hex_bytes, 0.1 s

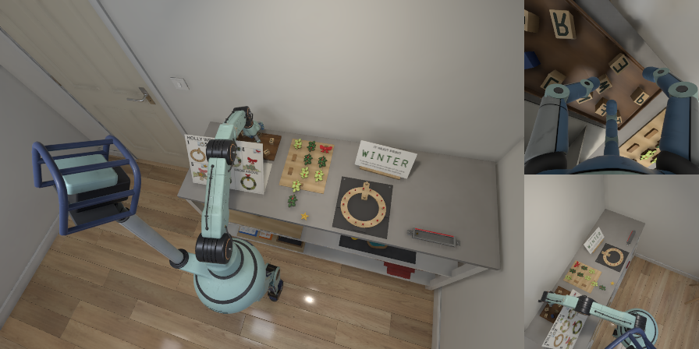R -265 1353 985, 10 98 15, 99 -8 -13, 59, tips 0 -28 147, 50 28 147, -23 13 146. Base. Camera 2266, -15 87 47, 99 17 0

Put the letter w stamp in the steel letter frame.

8047EF86E800800800964800800800800800800800800800800800800
